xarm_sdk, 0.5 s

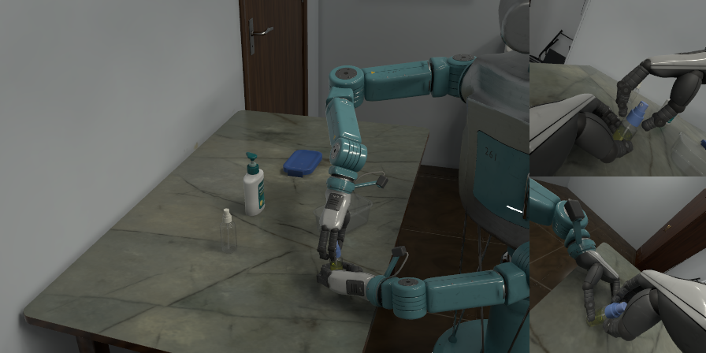R 577 -63 81, -1 -1 -100, 81 58 -1, 30, tips 15 25 124, 21 70 125, 4 71 125. L 577 -54 37, -29 -90 -31, -95 30 1, 23, tips 17 -27 124, 19 -65 125, 5 -65 124. Camera 1168 910 866, -35 -81 -46, -91 42 -4
right.set_servo_cartesian([577.2, -62.8, 80.9, -179.4, 0.3, 125.8])
right.set_gripper_position(264)
right.move_thumb(15.4, 25.3, 124.0)
right.move_index(21.1, 69.5, 125.1)
right.move_middle(4.4, 70.7, 124.8)
left.set_servo_cartesian([577.2, -54.3, 37.2, 178.7, -71.6, -106.3])
left.set_gripper_position(202)
left.move_thumb(17.0, -27.5, 124.2)
left.move_index(18.8, -65.3, 124.9)
left.move_middle(4.7, -65.3, 124.4)

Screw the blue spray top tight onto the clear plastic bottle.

right.set_servo_cartesian([580.0, -62.1, 81.5, -179.7, 0.0, 167.9])
right.set_gripper_position(303)
right.move_thumb(14.9, 22.3, 124.4)
right.move_index(21.1, 71.8, 125.2)
right.move_middle(4.4, 71.3, 125.0)
left.set_servo_cartesian([577.1, -54.3, 37.3, 178.7, -71.7, -106.4])
left.set_gripper_position(73)
left.move_thumb(17.9, -61.4, 110.2)
left.move_index(20.0, -42.9, 116.4)
left.move_middle(5.0, -55.3, 120.2)
